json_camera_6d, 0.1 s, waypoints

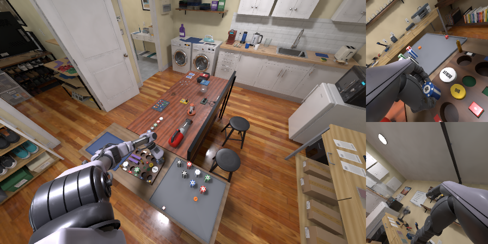R 263 539 282, 76 -2 65, 41 -77 -50, 96, tips 15 -12 123, 26 105 124, 5 106 125, -16 106 122, -40 102 103. L -196 305 972, 0 67 74, -78 -46 42, 37, tips 15 -21 124, 23 -73 125, 5 -73 125, -12 -43 55, -28 -40 51. Base. Head 59 48. Camera 998, 0 -67 -75
{"right": {"position": [0.263, 0.539, 0.282], "rotation": [-0.510, -0.641, 0.573, 0.407, -0.767, -0.496], "gripper": 0.096, "thumb": [0.015, -0.012, 0.123], "index": [0.026, 0.105, 0.124], "middle": [0.005, 0.106, 0.125], "ring": [-0.016, 0.106, 0.122], "little": [-0.040, 0.102, 0.103]}, "left": {"position": [-0.196, 0.305, 0.972], "rotation": [-0.627, 0.580, -0.520, -0.779, -0.464, 0.421], "gripper": 0.037, "thumb": [0.015, -0.021, 0.124], "index": [0.023, -0.073, 0.125], "middle": [0.005, -0.073, 0.125], "ring": [-0.012, -0.043, 0.055], "little": [-0.028, -0.040, 0.051]}, "base": [0.000, 0.000, 0.000], "head": [1.034, 0.841]}

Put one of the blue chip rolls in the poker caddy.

{"right": {"position": [0.263, 0.539, 0.282], "rotation": [-0.505, -0.645, 0.573, 0.414, -0.764, -0.495], "gripper": 0.096, "thumb": [0.015, -0.012, 0.123], "index": [0.026, 0.105, 0.124], "middle": [0.005, 0.106, 0.125], "ring": [-0.016, 0.106, 0.122], "little": [-0.040, 0.102, 0.103]}, "left": {"position": [-0.196, 0.300, 0.967], "rotation": [-0.627, 0.580, -0.520, -0.779, -0.465, 0.421], "gripper": 0.043, "thumb": [0.015, -0.017, 0.124], "index": [0.023, -0.077, 0.125], "middle": [0.005, -0.077, 0.125], "ring": [-0.012, -0.042, 0.057], "little": [-0.028, -0.040, 0.051]}, "base": [0.000, 0.000, 0.000], "head": [1.031, 0.841]}
